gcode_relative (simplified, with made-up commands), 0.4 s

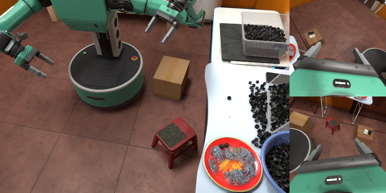R 573 14 233, -3 74 -67, 93 27 26, 110. L 400 483 338, 62 -47 -62, -67 -73 -11, 110. Camera 1195 643 920, -61 -18 -77, -22 97 -6

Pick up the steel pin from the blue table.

T2 G91 G1 X26.6 Y45.3 Z-9.4 A-1.6 B0.6 C4.9 S110.0
